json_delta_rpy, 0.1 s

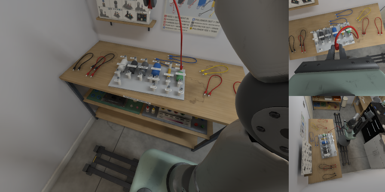R 420 296 1319, 54 -5 -84, -9 -100 0, 14. Base. Camera 3 173 1422, 56 19 -80, 32 -95 0

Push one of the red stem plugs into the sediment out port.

{"arm": {"grip": 0.00}, "base": {"forward": 0.2, "left": 31.4, "turn_left": 0.0}}
